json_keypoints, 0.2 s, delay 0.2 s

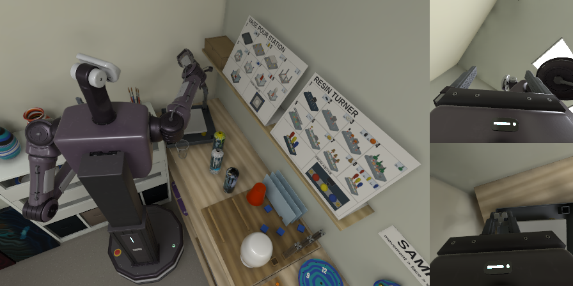R 640 -447 179, 4 -42 -91, -100 -10 0, 24. L 230 184 429, 0 0 100, -95 32 0, 110. Base. Camera -575 -241 1174, 61 -16 -78, -14 -99 9
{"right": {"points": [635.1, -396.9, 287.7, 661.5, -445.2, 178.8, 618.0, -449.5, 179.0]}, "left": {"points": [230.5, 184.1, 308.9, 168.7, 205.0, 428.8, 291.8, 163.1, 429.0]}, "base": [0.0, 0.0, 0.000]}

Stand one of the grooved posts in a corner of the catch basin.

{"right": {"points": [632.6, -395.2, 277.7, 647.3, -444.7, 168.9, 627.2, -446.7, 169.0]}, "left": {"points": [230.8, 184.1, 308.8, 168.9, 205.0, 428.7, 292.0, 163.2, 429.0]}, "base": [0.1, 0.1, 0.000]}
